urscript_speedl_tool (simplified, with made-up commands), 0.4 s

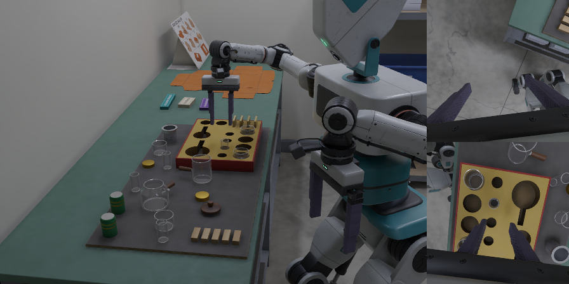R 6 671 1658, -2 100 -9, -99 0 16, 54. L 231 613 886, 0 100 0, -31 0 95, 128. Base. Camera 802, -1 41 91, 100 3 0

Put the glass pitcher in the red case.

right: speedl(in_tool([0.242, 0.037, 0.019, 0.01, -0.11, 0.00]), a=5)
right: rq_move(104)
left: speedl(in_tool([0.000, 0.000, 0.000, 0.00, 0.00, 0.00]), a=5)
left: rq_move(0)
set_base([0.000, 0.000, 0.000])
